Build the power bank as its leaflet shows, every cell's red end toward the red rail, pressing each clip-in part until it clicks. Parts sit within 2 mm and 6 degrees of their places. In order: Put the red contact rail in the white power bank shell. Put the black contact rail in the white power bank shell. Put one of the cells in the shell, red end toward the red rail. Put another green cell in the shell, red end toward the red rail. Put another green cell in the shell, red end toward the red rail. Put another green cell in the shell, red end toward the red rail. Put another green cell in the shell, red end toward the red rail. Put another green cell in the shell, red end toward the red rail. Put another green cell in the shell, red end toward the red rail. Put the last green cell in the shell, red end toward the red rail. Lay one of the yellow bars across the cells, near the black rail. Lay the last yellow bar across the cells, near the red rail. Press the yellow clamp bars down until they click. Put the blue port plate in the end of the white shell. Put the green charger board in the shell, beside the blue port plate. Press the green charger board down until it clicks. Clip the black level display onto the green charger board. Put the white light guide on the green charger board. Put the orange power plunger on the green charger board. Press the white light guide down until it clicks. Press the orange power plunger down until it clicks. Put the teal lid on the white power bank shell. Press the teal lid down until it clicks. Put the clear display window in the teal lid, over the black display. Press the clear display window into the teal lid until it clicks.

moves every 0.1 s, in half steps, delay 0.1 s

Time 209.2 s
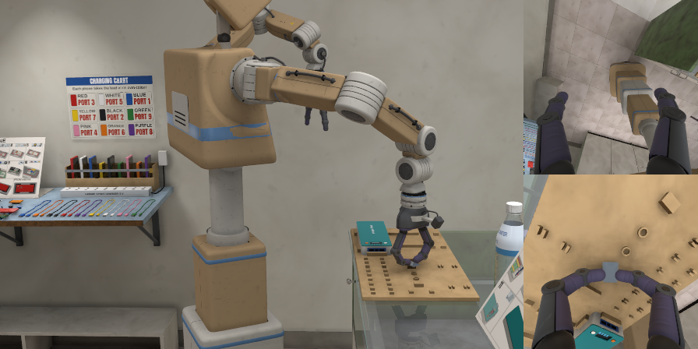C512 R587635621500600500415500448012t500485630i500514631e551531597 L545574797500600500535500406126t500575646i500426647e497483819

hold
R497488501
R495480502
R492468507
R488462516500504500500
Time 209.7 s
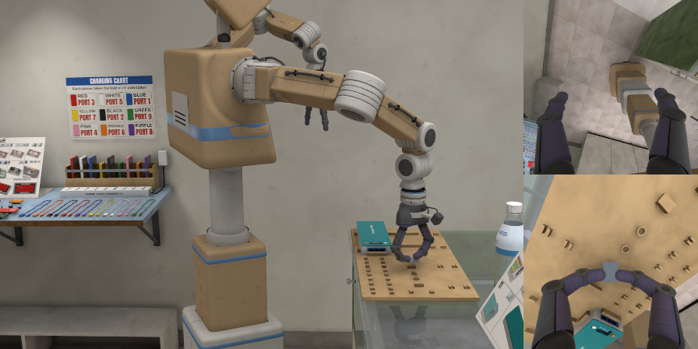C512 R587632621500600500415500448012t500485630i500514631e551531596 L545574797500600500535500406126t500575646i500426647e497483819

R481466531500526500500
R475474541500552500500e508490506
R472484544499572502500
R473492542499586502500
R475496537500590500500
